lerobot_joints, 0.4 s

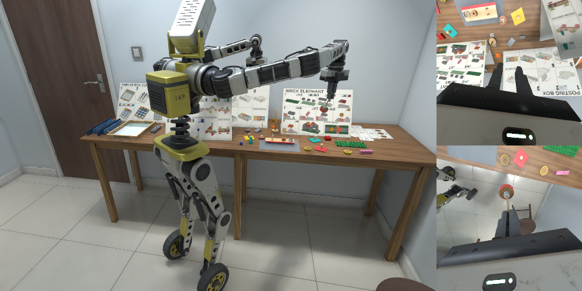R joints 110 49 -106 58 -78 96 -52, 534 -415 341, 0 0 -100, 86 -50 0, 4. L joints 97 8 -76 66 -102 103 -107, 544 28 365, 20 6 -98, -29 96 0, 27. Torso joints 456. Base. Camera -589 -899 643, 59 68 -44, 74 -67 -3
{"right_j1.pos": 110.0, "right_j2.pos": 49.1, "right_j3.pos": -106.4, "right_j4.pos": 58.2, "right_j5.pos": -78.3, "right_j6.pos": 96.1, "right_j7.pos": -51.9, "right_grip.pos": 3, "left_j1.pos": 96.7, "left_j2.pos": 7.9, "left_j3.pos": -76.3, "left_j4.pos": 66.4, "left_j5.pos": -101.6, "left_j6.pos": 102.9, "left_j7.pos": -106.6, "left_grip.pos": 24, "t1.pos": 456.3, "forward.pos": 0.0, "left.pos": 0.0, "turn_left.pos": 0.0}

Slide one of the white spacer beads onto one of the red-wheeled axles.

{"right_j1.pos": 110.1, "right_j2.pos": 49.0, "right_j3.pos": -106.4, "right_j4.pos": 58.4, "right_j5.pos": -78.4, "right_j6.pos": 96.1, "right_j7.pos": -51.7, "right_grip.pos": 0, "left_j1.pos": 96.6, "left_j2.pos": 8.3, "left_j3.pos": -76.2, "left_j4.pos": 67.0, "left_j5.pos": -101.5, "left_j6.pos": 103.0, "left_j7.pos": -106.4, "left_grip.pos": 24, "t1.pos": 456.3, "forward.pos": -1.0, "left.pos": 0.0, "turn_left.pos": 12.0}
